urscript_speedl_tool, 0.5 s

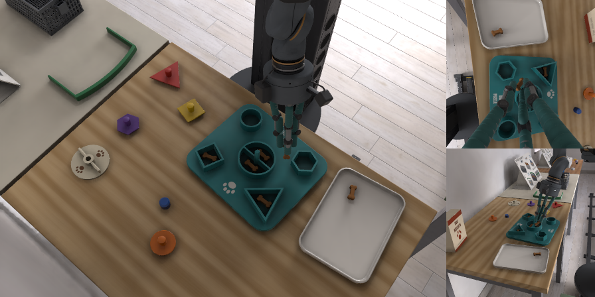R 125 892 487, 6 92 -38, -2 -38 -92, 19. Camera 996, -2 88 47, 100 2 0

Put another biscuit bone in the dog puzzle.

speedl(in_tool([-0.121, -0.167, -0.059, 0.60, -0.10, -0.03]), a=5)
rq_move(255)
